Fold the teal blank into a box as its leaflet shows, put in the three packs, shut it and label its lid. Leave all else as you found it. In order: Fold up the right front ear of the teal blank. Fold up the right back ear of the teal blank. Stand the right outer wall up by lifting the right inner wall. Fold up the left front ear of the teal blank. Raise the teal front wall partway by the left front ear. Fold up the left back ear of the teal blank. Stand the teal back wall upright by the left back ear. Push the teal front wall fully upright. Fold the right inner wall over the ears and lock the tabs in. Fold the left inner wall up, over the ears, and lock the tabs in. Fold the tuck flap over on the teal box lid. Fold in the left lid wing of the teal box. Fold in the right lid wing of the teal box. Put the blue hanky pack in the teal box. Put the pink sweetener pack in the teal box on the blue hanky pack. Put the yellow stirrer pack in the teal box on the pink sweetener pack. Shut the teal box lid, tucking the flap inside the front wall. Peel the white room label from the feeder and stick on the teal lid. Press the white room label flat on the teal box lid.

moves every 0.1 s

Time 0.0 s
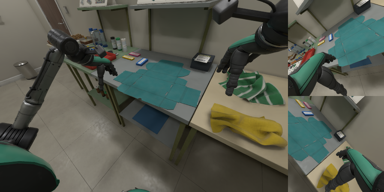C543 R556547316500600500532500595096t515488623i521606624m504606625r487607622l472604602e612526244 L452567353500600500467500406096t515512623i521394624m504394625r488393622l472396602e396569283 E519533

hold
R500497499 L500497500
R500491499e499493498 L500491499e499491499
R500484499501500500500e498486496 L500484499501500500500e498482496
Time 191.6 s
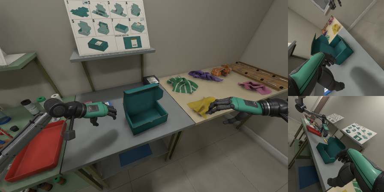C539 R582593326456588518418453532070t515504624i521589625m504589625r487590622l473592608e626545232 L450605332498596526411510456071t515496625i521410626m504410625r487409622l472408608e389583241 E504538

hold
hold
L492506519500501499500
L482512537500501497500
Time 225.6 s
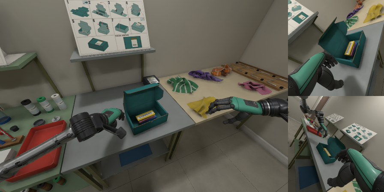C539 R582593326456588518418453532070t515504624i521589625m504589625r487590622l473592608e626545232 L466605325503599516470516406056t514489625i521418626m504418626r488418622l472416609e387578251 E504538

L479498503494519500500
L480497506496519499500
L481497508499518498500
L482497510501518496500
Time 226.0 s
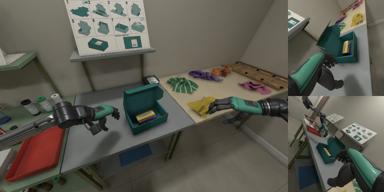C539 R582593326456588518418453532070t515504624i521589625m504589625r487590622l473592608e626545232 L458604328508599511445513417056t514489625i521418626m504418626r488418622l472416609e376560248 E504538

L482496513503519495500
L483495517504519494500
L485494520504518494500
L485494521504518494500
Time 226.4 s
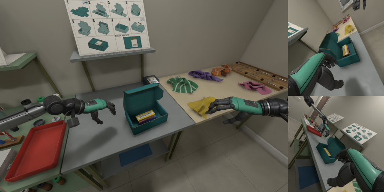C539 R582593326456588518418453532070t515504624i521589625m504589625r487590622l473592608e626545232 L451602336519597513427523436056t514489625i521418626m504418626r488418622l472416609e373551248 E504538

L486494522504519494500
L486494522504519494500
L486494521505519495500
L486493521505519495500
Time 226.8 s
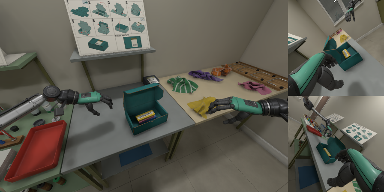C539 R582593326456588518418453532070t515504624i521589625m504589625r487590622l473592608e626545232 L445599345530594513415533460056t514489625i521418626m504418626r488418622l472416609e378562253 E504538

L488494520504518495500
L493496513502511497500
L498499504501504499500
hold
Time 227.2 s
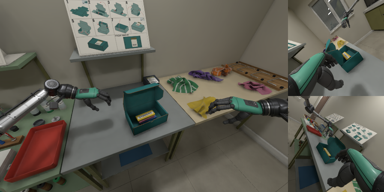C539 R582593326456588518418453532070t515504624i521589625m504589625r487590622l473592608e625545231 L442598349536593511411538473056t514489625i521418626m504418626r488418622l472416609e383568260 E504538

L500500499
hold
B500500501
B502495507
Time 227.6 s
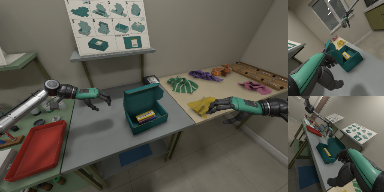C539 R582593326456588518418453532070t515504624i521589625m504589625r487590622l473592608e626545231 L442598350536593511411538473056t514489625i521418626m504418626r488418622l472416609e384568261 E504538

B504487518
B508477531
B511468543
B515459554
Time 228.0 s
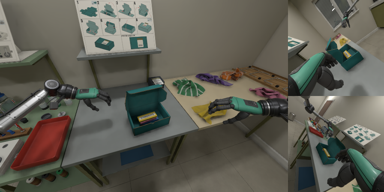C539 R582593326456588518418453532070t515504624i521589625m504589625r487590622l473592608e627545232 L443598350536593511412538473056t514489625i521418626m504418626r488418622l472416609e385568261 E504538

B517453563
B520449570
L500500501 B521447574
B522445576
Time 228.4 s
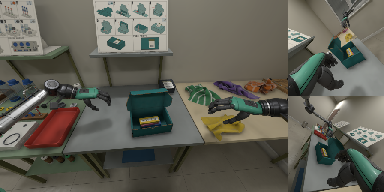C539 R582593326456588518418453532070t515504624i521589625m504589625r487590622l473592608e623545228 L442598350536593511411538473056t514489625i521418626m504418626r488418622l472416609e381568263 E504538

B522445576
B521446574
B519450569
B517455562
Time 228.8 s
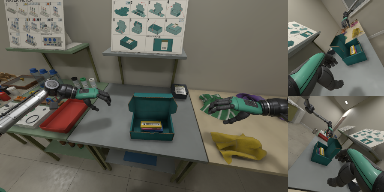C539 R582593326456588518418452532070t515504624i521589625m504589625r487590622l473592608e622545228 L442597350536593511411537473056t514489625i521418626m504418626r488418622l472416609e381568263 E504538

B514462553
B511470542
B508479529
B504488516
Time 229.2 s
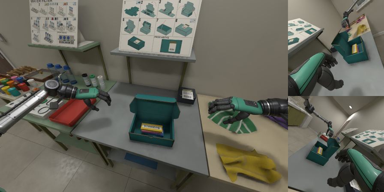C539 R582593326456588518418452532070t515504624i521589625m504589625r487590622l473592608e624545231 L442598349536593511411537473056t514489625i521418626m504418626r488418622l472416609e382568261 E504538

hold
hold
hold
hold
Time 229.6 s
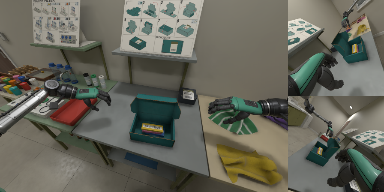C539 R582593326456588518418453532070t515504624i521589625m504589625r487590622l473592608e626545232 L442598350536593511411538473056t514489625i521418626m504418626r488418622l472416609e384568261 E504538

hold
hold
hold
hold
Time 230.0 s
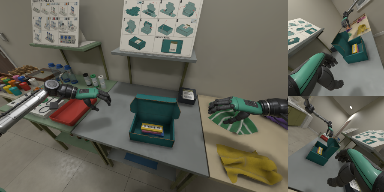C539 R582593326456588518418453532070t515504624i521589625m504589625r487590622l473592608e625545232 L442598350536593511411537473056t514489625i521418626m504418626r488418622l472416609e383568260 E504538

hold
R481491506501499503500 L516488502501506495500t501504500i500495500m500495500r500495500l500495500
R464482513502498507500 L533477505501512490500t501507500i500493500m500493500r500492500l501495500
R456479517503498508500 L539473508501514487500
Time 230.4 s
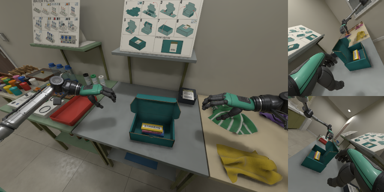C539 R572588329450585519421447530070t515504624i521589625m504589625r487590622l473592608e625549234 L452591351546589507413546483066t515494625i521413626m504413626r488412622l472410609e387571265 E504538

R456480517503499508500 L539473508501514487500l500498499
R455481517503499508500 L539475507502514487500t500501500
R455484517503498508500e489521523 L540478506502514488500
R457492517502498506500 L541488506501510491500
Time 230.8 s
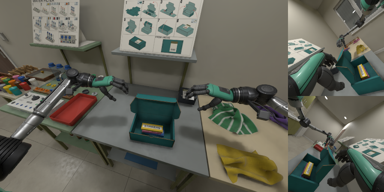C539 R552580337441578521426437525070t515504624i521589625m504589625r487590622l473592608e621558243 L469581354562579498421562501069t515496625i521411626m504411626r488410622l473412610e400574278 E504538

R460502519 L542498506501506494500
R463511520 L542509505e522504512
R467514518 L539514504
R480510510501501501500 L523510503
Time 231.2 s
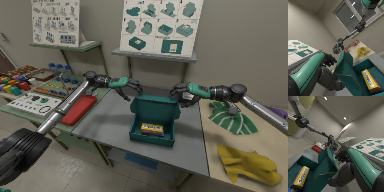C539 R537585345440577520427436525070t515504624i521589625m504589625r487590622l473592608e613566253 L486585355564577496424564505069t515496625i521411626m504411626r488410622l473412610e410576284 E504538

L508504501
hold
hold
R500500500
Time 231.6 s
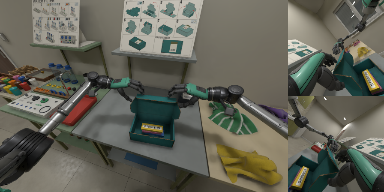C539 R537585345439576521428435525070t515504624i521589625m504589625r487590622l473592608e613567254 L487585356564577497424564504069t515496625i521411626m504411626r488410622l473412610e412577285 E504538

hold
R498504501 L501504500
R495511501 L505510498
R493513498500499500500 L507513495500501500500
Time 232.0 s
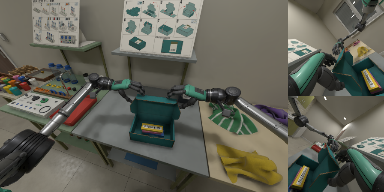C539 R535589345439576521428435525070t515504624i521589625m504589625r487590622l473592608e612568254 L488588355564576497424565504070t515496625i521410626m504411626r488410622l473412610e412578284 E504538

R493509492500498500500 L505510490500502500500
R493505488500497500500 L503507486500503500500
R492503487500496500500 L502505484500504501500i500502500
R492504486500494500500 L503505483500506501500
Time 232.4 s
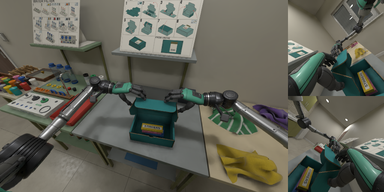C539 R532590341438576519427435522071t515503624i521589625m504589625r487590622l473592608e612570253 L489590351565576494424565507071t515496625i521410625m504410626r488410622l473412610e412580282 E504538

R492505485500494500500e502499499 L503506482499507501500i500502500m500501500
R492505484499493500500 L502508481499507501500
R493507482499491500500t501502500 L500510480500509501500m500501500r500501500l499498499
R493509482500489500500 L499511481500511501500t501494500i500503500m500502500r500505500l499501500
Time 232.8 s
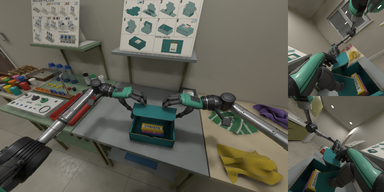C539 R529592333437577512425436514072t514502624i521589625m504590625r487590622l473592608e612570252 L490592342564576488426565515072t515497624i521411625m504409625r488410622l473413610e411581280 E504538

R495511484500487500500t501503500 L499514482500513501500t501492500i500504500m501503500
R496516484500487499500t501503500 L498518483499513502500
R496521484499489497500m502497501 L497523482500512504500m502506501
R497525482499492493500m503493502 L496527481502509508500t499499500i500505500
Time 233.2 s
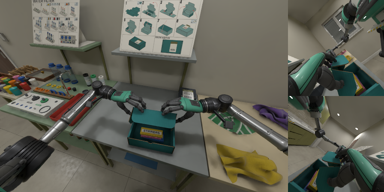C539 R528596327435576502424435500077t517505624i521593625m501601623r487590622l473592608e610572253 L487595336562575478430566528072t516490624i521408625m500398622r488415622l473417611e412582281 E504538

R498529480498494486500t498502501i500496501m504488503 L495531479504507514500t499502500i500504500m504511502e489498494
R497533479498496480500t499505501m503492503r500498500l500498501 L495534479506505520500t499503500i500504501m504515503
R500521486500499479500t499509500i500495500m500501500r500497500l500497501 L493523486508502520500t499505500i500499501m500509501r500495500l500493498
R500522487500500480500t500497500i500499500m499499500r500500499l499500500 L495524488508500519500i500499500m500508500
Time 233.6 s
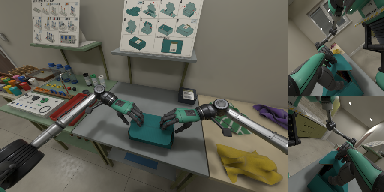C539 R529608318456590499410456497064t515511625i521587625m504593626r487588622l473590609e613569252 L484608328540590483418544537070t515494625i521411626m504408625r488413622l473414610e406581277 E504538

R498523490501500480500i500501500r500501500l500501500 L498524489508500518500m500507500l500493498
R497518494501500485500m500497500r500502500 L500518493506500514500t500501500m500506500l499496499
R498509498500500493500 L500508497503500507500
hold
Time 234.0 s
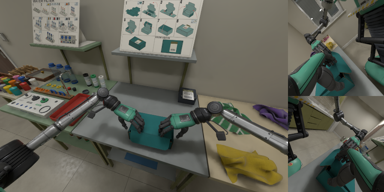C539 R529614316472596499404472497070t515504625i521589626m504589626r487590622l473590609e613567253 L483614326526596489412528539069t515496625i521411625m504413625r488410622l472409609e404580276 E504538

Lm501502500
Lm501501500
hold
R500496501t500498500i500503500m500502500r500503500l499503499 L500497501m501500500
R502477506500500501500e503491505 L501479507499500499500m500499500
R504457512500500502500r500502500 L501459510499500498500
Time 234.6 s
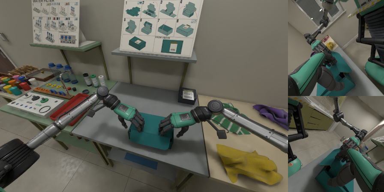C539 R529610317472596499404472497073t515503625i521591626m504591626r487592622l472592608e613566254 L483610327526596488412529539069t515496625i521411625m505413625r488410622l472409609e404579278 E504538

R508448515500500498500 L501451499499500498500
R508451516501501493500 L501456485500498498500m500499500
R503471525505506492500 L503472482500492498500e482494488
R495495535509510493500 L506487486500486497500m500499500e481498483
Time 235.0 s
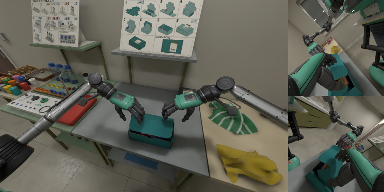C539 R532592326479598503402478500074t515502625i521592626m504591626r487592622l472593608e613560260 L484593324529595490411531534070t515496625i521411625m504412625r488410622l472409609e400575277 E504538

R491512543511512494500 L509497491500483496500
R488520547512513495500 L511500495501482496500
R487524547514513496500 L512501497501481496500
R487526544513513496500e483509515 L512502498501481496500
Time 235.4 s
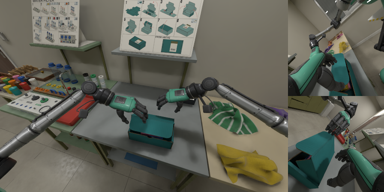C539 R528599345488597523402485515074t515502625i521592626m504591626r487592622l472593608e607563267 L489592321536593499407536510070t515496625i521411625m504411625r488410622l472409609e394576269 E504538

R489529533504510497500e481508516 L512502497501481496500
R490531523494506500500e478509518 L513502497501481496500
R491535514487503502500 L513502497501481496500
R493536509483502502500 L513502497501481496500
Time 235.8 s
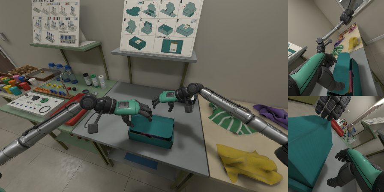C539 R523612356492598518404488526074t515502625i521592626m504591626r487592622l472593608e597567275 L495593321539591511410541484070t515496625i521411625m504411625r488410622l472409609e390577263 E504538

R493536506482501502500 L513502497501481496500
R493534504483501502500 L513502497501481496500
R496522502489501502500 L513501497501481496500
L513501497502481496500
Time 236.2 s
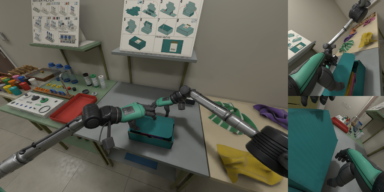C539 R521626357489599494405491529074t515502625i521592626m504591626r487592622l472593608e586570281 L500594319540589523420546461070t515496625i521411625m504411625r488410622l472409609e392581257 E504538

L513501497502481496500
L513501498501480496500
L513501499501480496500
L512502499501482497500
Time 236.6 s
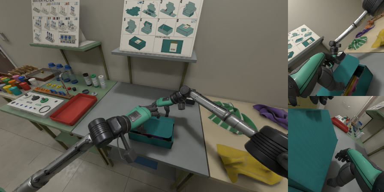C539 R521626357489599494405491530074t515502625i521592626m504591626r487592622l472593608e585570282 L506594319537586535437551441070t515496625i521411625m504411625r488410622l472409609e404595248 E504538

L507501499501489499500
hold
hold
R499500500 L499501500500499500500
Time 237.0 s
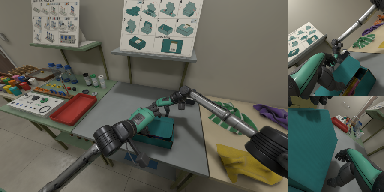C539 R521626357489599494405491530074t515502625i521592626m504591626r487592622l472593608e585570281 L508594319534585539443552436070t515496625i521411625m504411625r488410622l472409609e411600244 E504538

hold
hold
hold
hold
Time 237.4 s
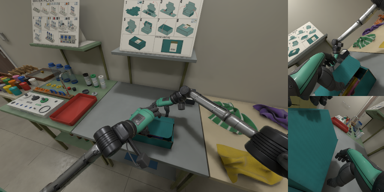C539 R521626357489599494405491530074t515502625i521592626m504591626r487592622l472593608e585570281 L508595319534585539444552435070t515496625i521411625m504411625r488410622l472409609e411600243 E504538

hold
L501499500
L501499500
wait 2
R499500493500503500500 L497503501496504504500
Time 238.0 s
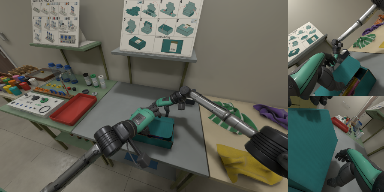C539 R521626357489599494405491530074t515502625i521592626m504591626r487592622l472593608e585570281 L508594319534585539444552435070t515496625i521411625m504411625r488410622l472409609e411600243 E504538

R499500487500505500500 L494507502494506506500
R500500489500504500500 L492508502499504501500
R500500496 L493507501506502494500
L493507500509501490500
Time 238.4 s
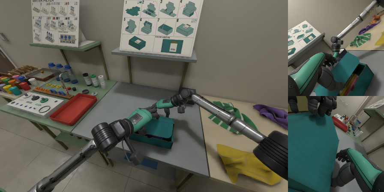C539 R520626353489599495407491535074t515502625i521592626m504591626r487592622l472593608e590571278 L505598319536586537440551439070t515496625i521411625m504411625r488410622l472409609e406597244 E504538

L493508501510500490500
L495511504510500491500
L497512508508500493500
L501511511499500501500
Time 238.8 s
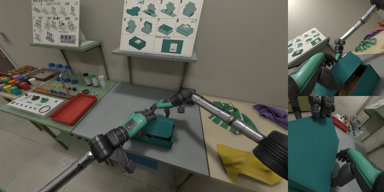C539 R520626353489599495407491534074t515502625i521592626m504591626r487592622l472593608e590571278 L503601322546575547448566447070t516496625i521411625m504411625r488410622l472409609e402596235 E504538

L505508513491500509500
L508506515487500513500
L508506515486500514500t499499500
L507504512487500512500
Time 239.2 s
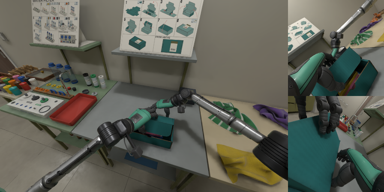C539 R520626353489599495407491534075t514502625i521592626m504591626r487592622l472593608e590571278 L505605327533588534438547437071t516497624i521411625m504411625r488410622l472409609e407596250 E504538

Rt501499500 L505503511489500510500t499498500
L505503511490500510500
Rt501504500i500498500m500499499 L505504510491500509500t499497500
Rt501508500i500496500m500498499 L503506505494500506500
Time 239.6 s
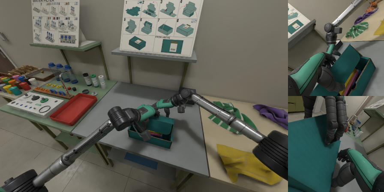C539 R521626354489599495407491534074t514502625i521591626m504591626r487592622l472593608e590571278 L507607331519596519433527431073t515498624i521410625m504411625r488410622l472409609e414595262 E504538

L501509500498500503500t499496500
L499511497t499495500i500502501
Rt501500500i501500500m500501500 L498512495500500501500i500503501
Rt501498500i501501500 L498510493496500504500t498495500
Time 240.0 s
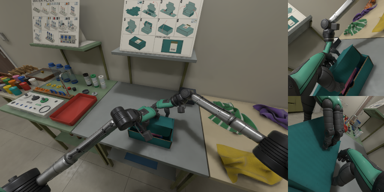C539 R521626354489599495407491534066t514508625i520588626m504590625r487592622l472593608e590571278 L507611330517597517432524431072t515497624i521408625m504411625r488410622l472409609e414596262 E504538

R501496500t501497500i501502500 L499507491492500508500i500504500
R505478503t500496500i500502500 L500505490489500511500i500505500
R512460504t500495500i500502500m500501501r500499500 L500505489487500513500
R525459496503503503500i500502500r500500499e527485487 L500504488485500514500t499496500m500502500
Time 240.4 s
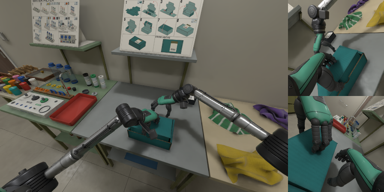C539 R523617354489599495407491535072t515504625i521590626m504591625r487592622l472593608e592568278 L506613325502600503430504428070t514494624i521410625m504409625r488410622l472409609e419595267 E504538

R536468485505506507500m500501500r500500499e541490469 L499503489486500513500i500505500m500502500
R544476476507507509500r500501500 L500503491492501508500t501502500m500502500
R546481473507507510500 L500504495
R546483472508508510500 Lt501503500i500498500
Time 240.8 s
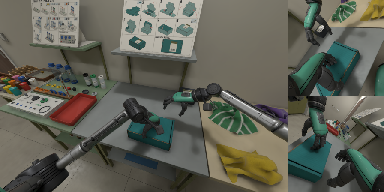C539 R539606347477597507412477542075t515502625i521592626m504592625r487593621l472593608e609564262 L505615322490599491431487429067t514494624i521414625m504411625r488410622l472409609e423594272 E504538

R545484473508508510500 L499502499i500497500
R545484473507508510500 Li500497500
R543485475507507509500 Li501497500
R528491485504505506500
